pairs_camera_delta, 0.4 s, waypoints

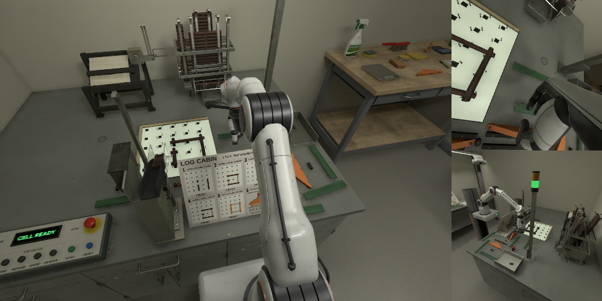R 53 -34 1033, 9 95 30, 17 -31 94, 13, tips 25 42 155, 24 91 157, 8 61 105, -14 57 94, -30 56 85. Base. Head -12 47. Camera 1641, 0 -68 -73

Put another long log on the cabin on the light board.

position x=+65 y=+23 z=+9 rotation rx=+4.5 ry=+18.5 rz=+9.6 thumb thumb_x=+0 thumb_y=+0 thumb_z=+0 index index_x=+1 index_y=+0 index_z=+0 middle middle_x=+0 middle_y=+0 middle_z=+0 ring ring_x=+0 ring_y=+1 ring_z=-1 little little_x=+0 little_y=+0 little_z=+0 | head pan=+0.1 tilt=-0.1
